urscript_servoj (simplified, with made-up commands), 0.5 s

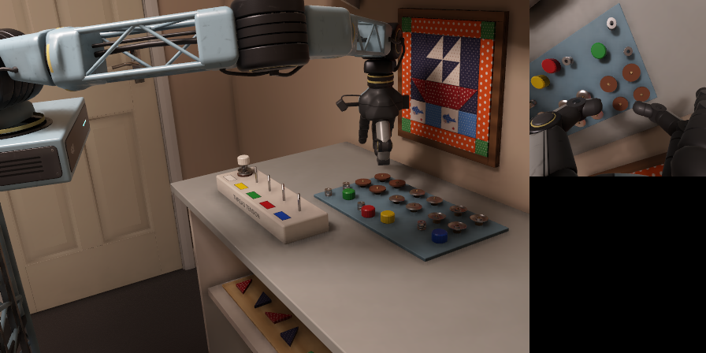R joints 26 85 78 79 -82 80 -23, 837 146 90, -2 0 -100, 26 97 0, 47, tips 0 -36 158, 30 125 157, 0 34 160, -30 125 157. Torso joints 572. Base. Camera 351 -1066 541, 15 93 -35, 98 -19 -8
servoj([0.4596, 1.4863, 1.3676, 1.3803, -1.4350, 1.3982, -0.4086])
rq_move(176)
set_thumb([0.000, -0.036, 0.158])
set_index([0.030, 0.125, 0.157])
set_middle([0.000, 0.034, 0.160])
set_ring([-0.030, 0.125, 0.157])
set_torso([0.572])
set_base([0.000, 0.000, 0.0000])

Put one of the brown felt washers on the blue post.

servoj([0.3927, 1.5161, 1.3403, 1.2213, -1.4394, 1.3685, -0.4397])
set_index([0.030, 0.124, 0.157])
set_ring([-0.030, 0.124, 0.157])
set_torso([0.575])
